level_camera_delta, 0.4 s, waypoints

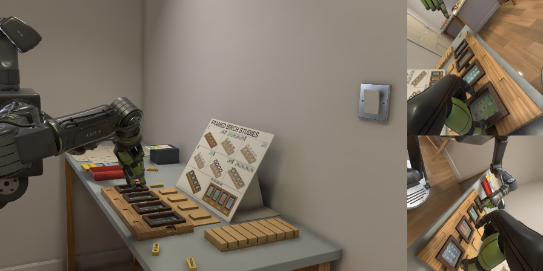R -177 295 1089, 36 90 22, -51 0 86, 47, tips 15 4 125, 15 90 126, 6 43 74, -10 41 66, -21 39 60. L -249 414 1425, 17 98 7, -44 1 90, 35, tips 14 -12 124, 14 -80 125, 6 -43 75, -10 -41 66, -21 -39 60. Base. Camera 461, 0 16 99, 100 -3 0

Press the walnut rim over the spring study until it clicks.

R501500500500500500500t499500500i500499500m500500500r500500500l500500500 L500504502500500502511t502507501i501489500m500500500r500500499l501500500 B500499500
